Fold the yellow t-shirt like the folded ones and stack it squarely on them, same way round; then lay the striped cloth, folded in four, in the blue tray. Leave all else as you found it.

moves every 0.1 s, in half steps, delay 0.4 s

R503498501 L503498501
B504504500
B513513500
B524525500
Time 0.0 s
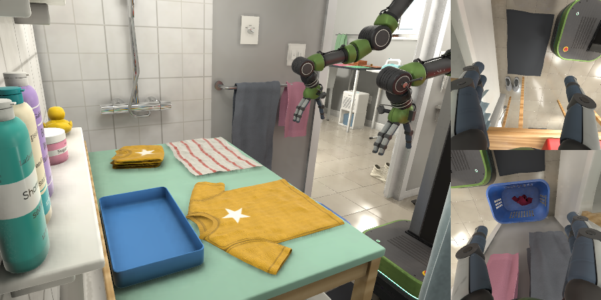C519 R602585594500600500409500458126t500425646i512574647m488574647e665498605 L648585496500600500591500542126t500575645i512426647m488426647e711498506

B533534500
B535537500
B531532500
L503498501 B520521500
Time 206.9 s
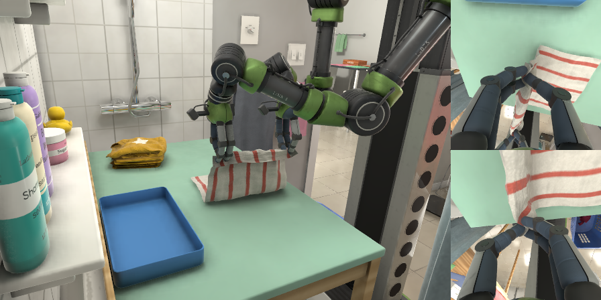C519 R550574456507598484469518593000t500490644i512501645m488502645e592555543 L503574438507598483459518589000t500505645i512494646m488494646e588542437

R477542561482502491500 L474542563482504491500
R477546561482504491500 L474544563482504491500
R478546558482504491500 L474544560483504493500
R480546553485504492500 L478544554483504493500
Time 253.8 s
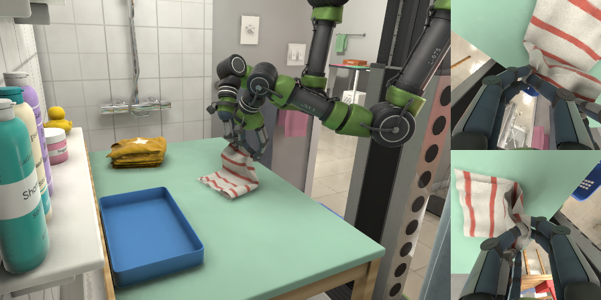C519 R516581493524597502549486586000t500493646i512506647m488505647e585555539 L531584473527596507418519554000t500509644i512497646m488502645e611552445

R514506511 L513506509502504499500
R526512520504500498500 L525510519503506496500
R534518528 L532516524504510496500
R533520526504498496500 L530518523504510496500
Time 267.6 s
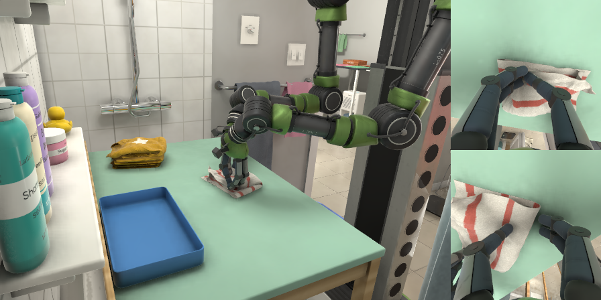C519 R513605493502600494544504589042t500470646i512529647m488529647e600554545 L511602459496600504432495573000t500505646i512495647m488491647e611552441

Lt500479488i500517491m500516491
Lt500469479i500525485m500525485
Lt500467476i500526484m500527484
hold
Lt500469478
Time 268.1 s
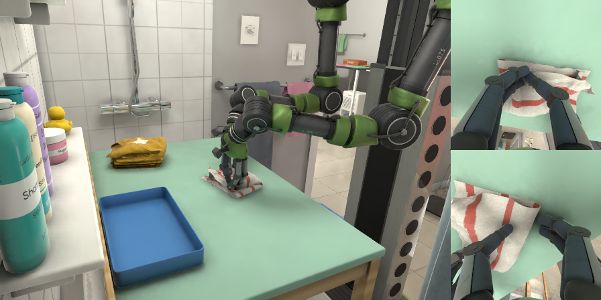C519 R513605493502600494544504589042t500470646i512529647m488529647e600554545 L511602459496600504432495573000t500505647i512498647m488493648e611552441

R502500499 Lt500470479
L504500498
R502502499 Li500520487
hold
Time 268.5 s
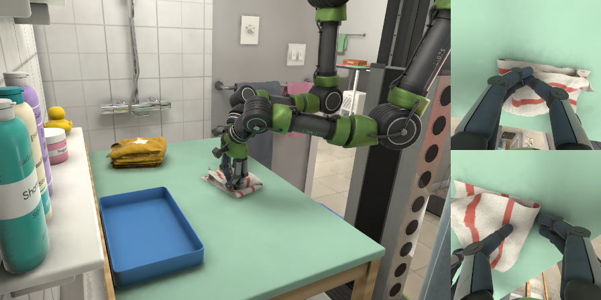C519 R514605493502600494544504589042t500470646i512529647m488529647e600554545 L511602459496600504432495573000t500502645i512504645m488494647e611552441

L504498498
hold
L503498496
Rt500500499
hold
L504500498
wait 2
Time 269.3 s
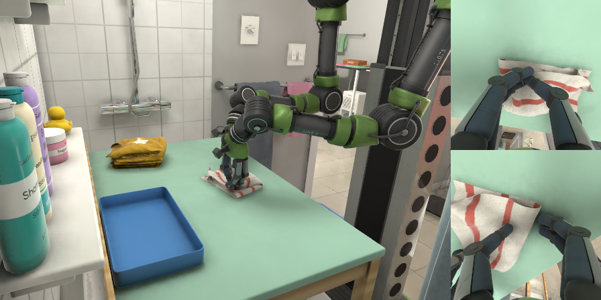C519 R513605493502600494544504589042t500470646i512529647m488529647e600554545 L511602458496600504432495573000t500501645i512504645m488494647e611552441

Rt500500501 L502498499
L502494495
L504492491
Ri500501500 L504490487
L506490486
L508492485
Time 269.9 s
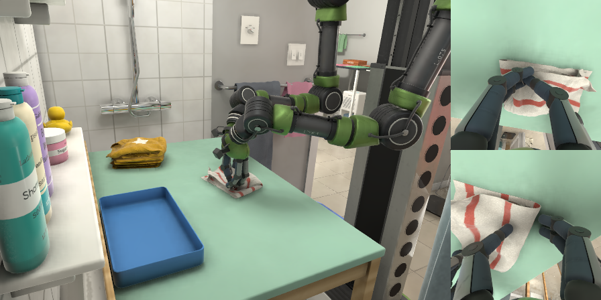C519 R513605493502600495544504589042t500470646i512529647m488529647e600554545 L511602458496600504432495573000t500501645i512504645m488494647e612552441

L508494485
Rt500500499 L509496482
L507498483
L508500480
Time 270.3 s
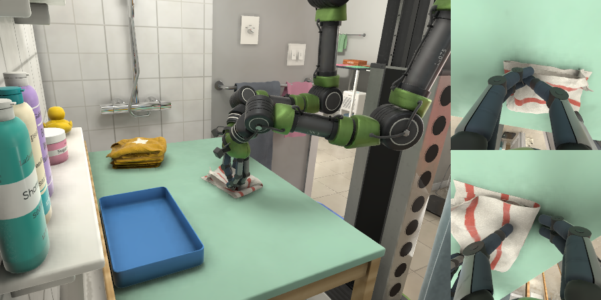C519 R513605493502600494544504589042t500470646i512529646m488529647e600554545 L512601456496600504432495573000t500501645i512504645m488494647e612552440

L509502482
L511502481
L509504482
hold
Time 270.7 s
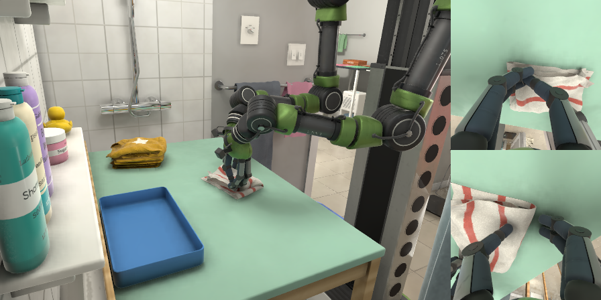C519 R513605493502600494544504589042t500470645i512529646m488529647e600554545 L513601453496600504432495573000t500501645i512504645m488494647e613552440

Rt500501501 L504502491
hold
hold
hold
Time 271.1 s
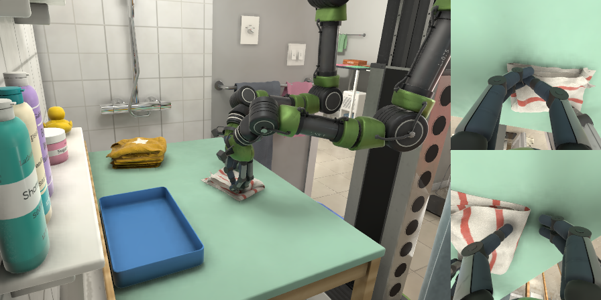C519 R513605493502600494544504589043t500470645i512529646m488529647e600554545 L514601451496600504432495573000t500501645i512504645m488494647e614552439

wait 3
Ri500500501
Rt500501499i500500501
Ri500499500
Ri500500499
Ri500500499
hold
hold
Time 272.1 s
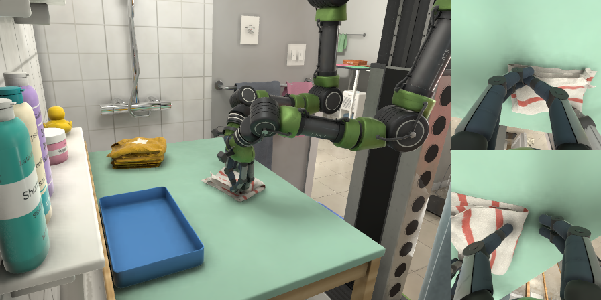C519 R513606493502600494544504589042t500470645i512529646m488529647e600554545 L514602450496600504432495573000t500501645i512504645m488494647e614552439

Ri500500501
hold
hold
Rt500500501
Ri500501500
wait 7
Rt500500499
Ri500501500
hold
hold
hold
hold
hold
hold
Rt500500501
hold
hold
Rt500501500
hold
hold
hold
Ri500500501
hold
hold
hold
Ri500500499
hold
hold
hold
hold
Ri500500501
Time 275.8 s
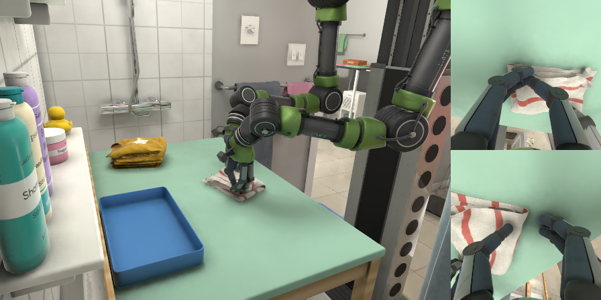C519 R513605493502600494544504589042t500470646i512529646m488529647e600554545 L514602450496600504432495573000t500501645i512504645m488494647e614552439

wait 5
Rt500500499
hold
hold
Rt500498500i500503500m500502500 L504498498t500474482i500516489m500523487
L504498496t500492493i500499497m500507495
Ri500504500 L506498495t500517500i500481501m500486499
L506498495t500526501i500475502m500482500
L506498495t500530502i500471503m500476501
Ri500503500 L506498495
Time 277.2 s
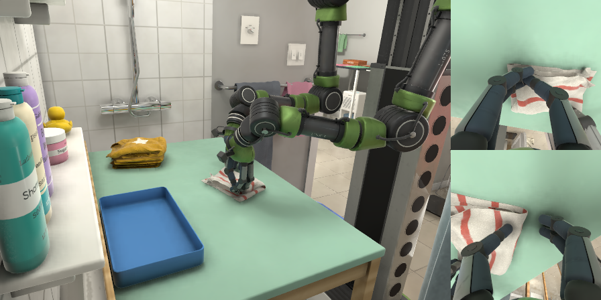C519 R513605493502600495544504589044t500468645i512529647m488530647e600554545 L514602450496600504432495573000t500502644i512503645m488494647e614552439

Rt500499501 L506498495t500508500m500491500
L506496495m500498500
R501496502 L506492495
R501490502 L506486495
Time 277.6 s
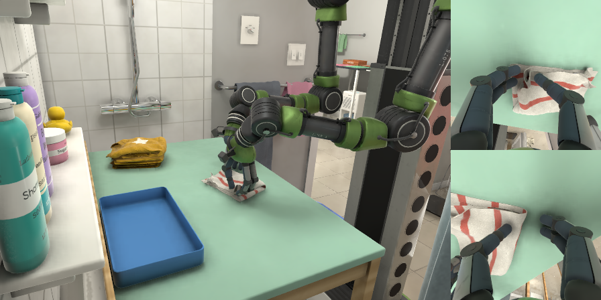C519 R513605493502600495544504589046t500468645i512531646m488531647e600554545 L515601449496600504432495573037t500529645i512476647m488473647e615553439

R501482502i500500501 L506478495
R500474500t500501500i500499500 L507472496
R500472500i500498500 L507470496
R500472500 L509470500500498500500
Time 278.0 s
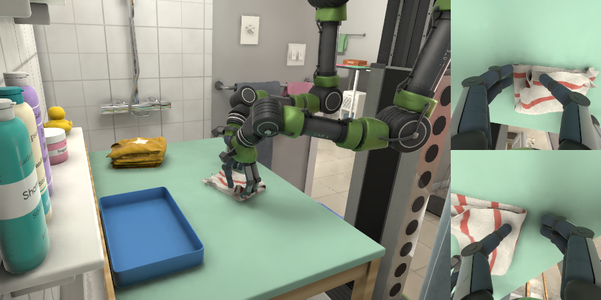C519 R513605493502600494544504589048t500467646i512533646m488531647e600554545 L516601448496600504432495573042t500531645i512471647m488471646e616553439

R500476496501496497500 L514474506502494499500
R498478492501494493500 L522478518502488499500
R498482483499490489500 L534482532503482496500
R496484479498490487500 L545484544503480496500
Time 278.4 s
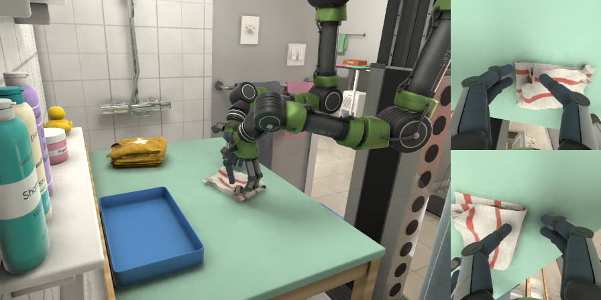C519 R513602493502600494544504589047t500468646i512532647m488531647e600554545 L516597448496600504432495573042t500531645i512471647m488471646e616553439

R495488478498488487500 L548488550504478496500
R497490481499488489500 L548490550505478497500
R498494487498492492500 L543496545505478497500
R501498493 L537502542503478496500
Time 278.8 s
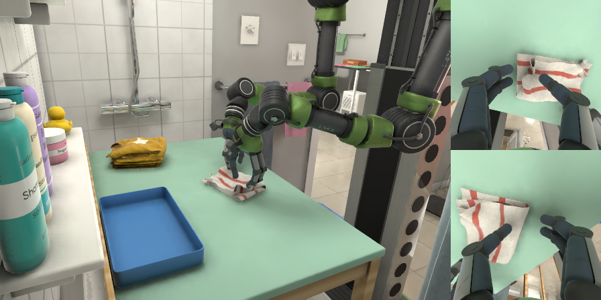C519 R513599491507600495541502591046t500468646i512531647m488531647e596555543 L521594451497600504427495568042t500531645i512471647m488471646e620554440

L532508536503480496500
L528514533503480496500
L524520530505480497500
R500502500 L522524525504480498500
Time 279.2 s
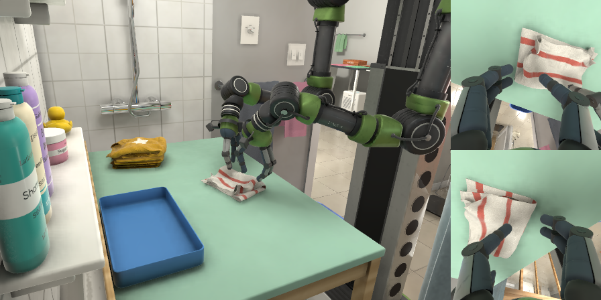C519 R512598489512599494537501593046t500468646i512531647m488531647e591555541 L527593458498600506419495558042t500531645i512471647m488471646e627555441

L515520517504484498500
hold
L504504504
hold
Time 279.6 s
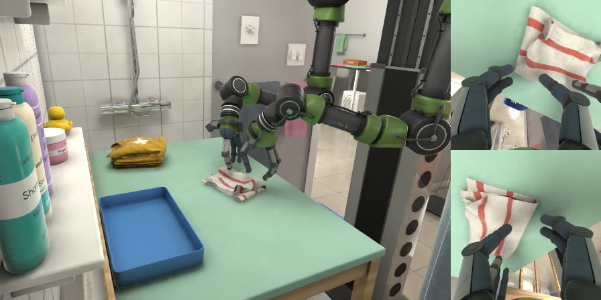C519 R512598489512599494537501593046t500468646i512531647m488531647e591555541 L531595463499600508413495549042t500531645i512471647m488471646e631555441

hold
hold
R504508500 L502508499
R504516498 L502520499
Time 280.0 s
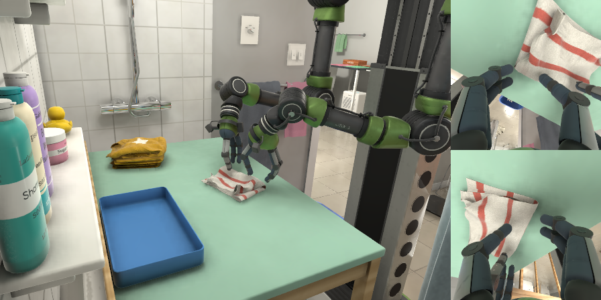C519 R512598489512599494537501593046t500468646i512531647m488531647e591555541 L532597465499600509411495545042t500531645i512471647m488471646e633555441

R504524498 L502528499
R504526498 L502532499
R504528498 L502532499
R504528498500498500500 L502532499
L502522499
hold
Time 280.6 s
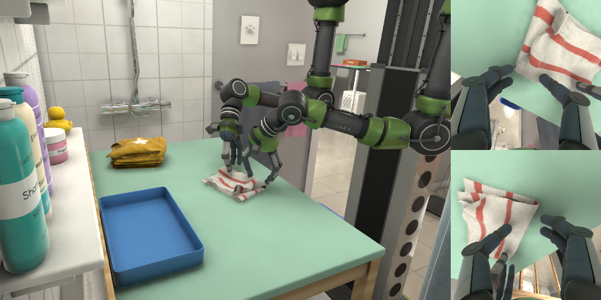C519 R512601488512599494537501593046t500468646i512531647m488531647e591555541 L532600465499600509411495546042t500531645i512471647m488471646e633555441

R502504499 L503504501
hold
L503500501
hold
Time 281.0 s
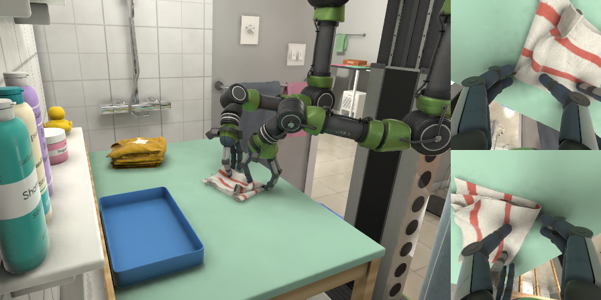C519 R513605488513599494536501593046t500468646i512531647m488531647e592555541 L532604464500600509411496546042t500531645i512471647m488471646e634555441

hold
hold
R503502501 L500502500
hold
R503504501
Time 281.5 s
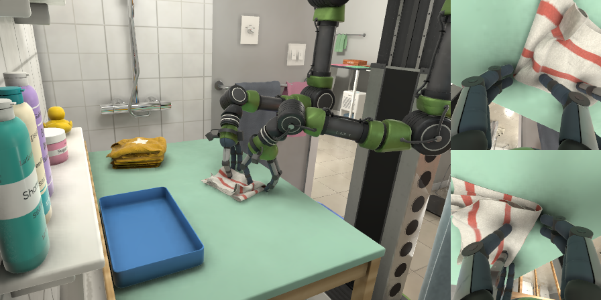C519 R513605488512599494536501593046t500468646i512531647m488531647e592555541 L532605464499600509411495546042t500531645i512471647m488471646e634555441

R502506499 L503502501
hold
Rt500500499 L503504501
R502504499 Li500499499
hold
R503502501i500499501
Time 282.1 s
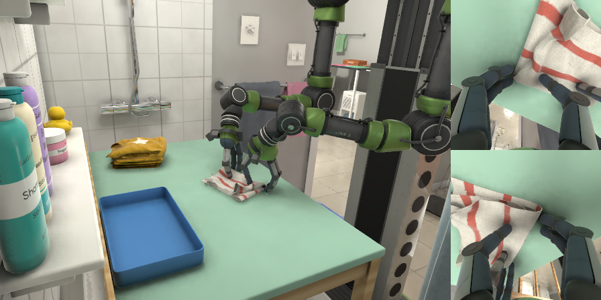C519 R513605488512599494536501593046t500468646i512532646m488531647e592555541 L532605464499600509411495545042t500531645i512472647m488471646e634555441

Ri500498501 L500502500500500500500
Li500499501
Rt500499501
Rt500500501 L503500501
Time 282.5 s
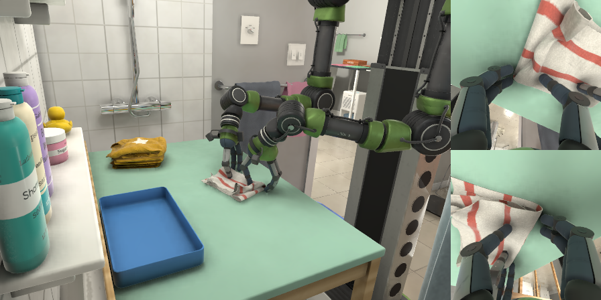C519 R513605488512599494536501593046t500468645i512532647m488531647e591555541 L532606465500600509411496545042t500531645i512471646m488471646e634555441

Li500499501
hold
R502504499 Li500499501
R502504499502500499500 L502502499499500498500
R502504499504500498500i500498500 L502502499497500495500
R502506499505500497500 L500504500496502493500i500498501
R502506499507500496500
Rt500499500 L501502502498502496500
Ri500500499 Li500498501
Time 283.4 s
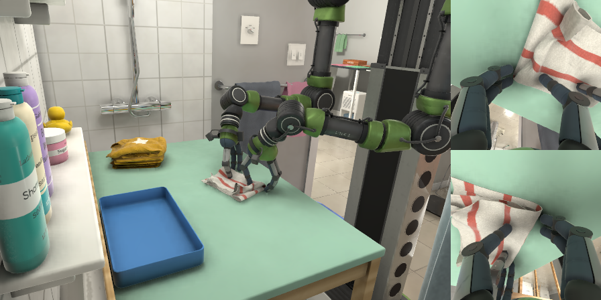C519 R513605488512599495536500593046t500468646i512531647m488531647e591555541 L532606464500600508411496545042t500531645i512472646m488471646e633555441

Ri500501500 L503502501499500498500
Rt500498500 Lt500500501i500498501
hold
hold
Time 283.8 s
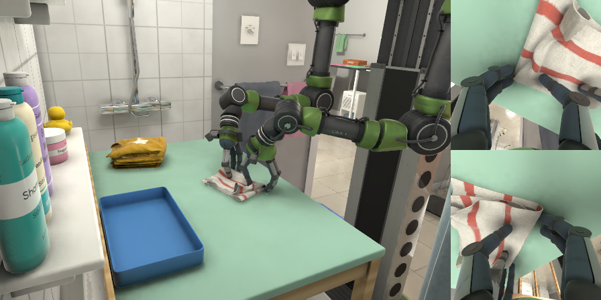C519 R512605488513599497536498593044t500469645i512530647m488531647e590555541 L532606465503600507411499546042t500530645i512471647m488471646e631555441

Ri500499500m500499500 Lt500499500i500500501
Rt500503501i500495500m500495500 L502504499t500494500i500506500m500505500
R502504499 L500504500i500507499
R501504497t500504501i500495500m500495500 L498504501i500507499
R502506495t500504500i500495500m500495500 L497504504t500494500i500507499m500505500
R502506495t500505500i500495500m500495500 L497504504t500494500i500506500m500505500
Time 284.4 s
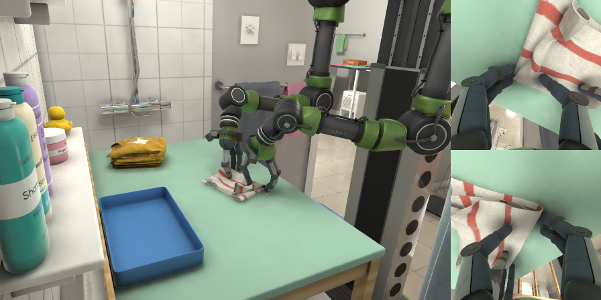C519 R512605488514599497536498593045t500469645i512530647m488531647e590555541 L532605465503600506411500546042t500530646i512471647m488471646e631555441

R502504495t500505500i500495500m500495500 L497504504t500494500i500505500
R501504497t500504500i500495500m500495500 L498504501t500494500i500505500m500505500
R501504497t500504500i500495500m500495500 L498504501t500494500i500505500m500505500
R500504496t500504500i500495500m500495500 L499506503t500496500i500506500
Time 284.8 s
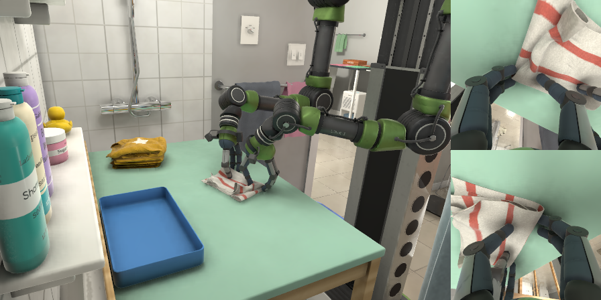C519 R512605487514599497536498593035t500472645i512524647m488525647e589555540 L531605465503600507411500546030t500525646i512478647m488477646e630555441

R500504496t500504500i500494500m500495500 L499506503t500499499m500505500
R500504496t500504500i500494500m500495500 L499506503i500506499m500505500
R500504496t500504501i500494500m500495500 L496504502i500506499m500505500
R500504496t500504501i500494500m500495500 Li500506500m500505500
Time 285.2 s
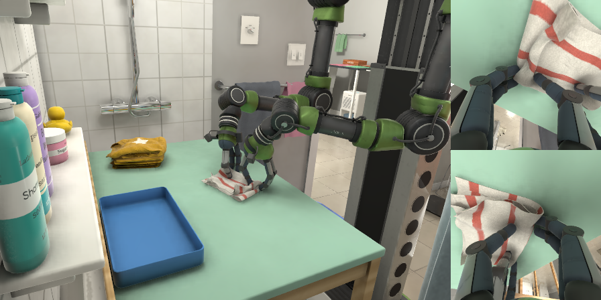C519 R512605486514599497536498593026t500476645i512519647m488519647e589555540 L530605465503600507411500546021t500521646i512483647m488482647e629555441

R500506496t500504500i500493499m500495500 L495504503i500505500m500505500
R500506496t500505500i500493499m500495500 Li500505500m500505500
R500506496t500506500i500493499m500494500 L496504504i500506500m500505500
R500504496i500494500m500494500 L496504504i500506500m500505500
